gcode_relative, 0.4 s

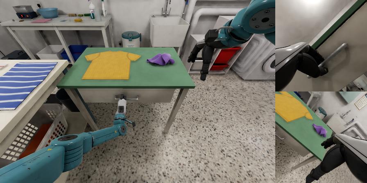R 522 -222 1068, 0 0 -100, 100 0 0, 96, tips 15 -12 123, 21 106 124, 4 106 125. L 661 93 718, 91 1 -42, -42 0 -91, 11, tips 15 -32 124, 21 -59 126, 4 -59 125. Base. Head 0 46. Camera 180 0 1289, 70 0 -72, 0 -100 0

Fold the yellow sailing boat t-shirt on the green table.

T2 G91 G1 X-9.1 Y-0.1 Z-0.2 A0.0 B0.0 C0.0 S0.0
T2 M100 (thumb) 0.0 -5.7 0.0
T2 M100 (index) 0.1 2.5 0.0
T2 M100 (middle) 0.0 4.6 0.1
